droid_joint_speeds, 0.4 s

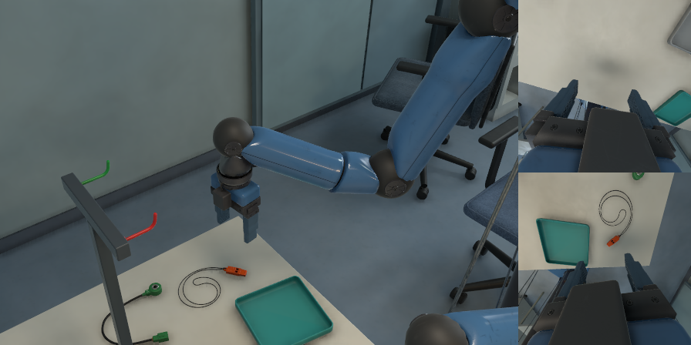R joints 44 14 100 0 -114 -42, 389 -514 181, 0 0 -100, -3 -100 0, 71. L joints -27 26 82 0 -108 27, 532 -10 181, 0 0 -100, 0 -100 0, 94. Torso joints 786. Camera 998 132 1022, -57 -54 -62, -69 73 0

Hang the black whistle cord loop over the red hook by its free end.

[0.04, 0.24, -0.54, 0.00, 0.30, 0.64, 0.90, 0.00, 0.00, 0.00, 0.00, 0.00, 0.00, 0.00, 0.000]
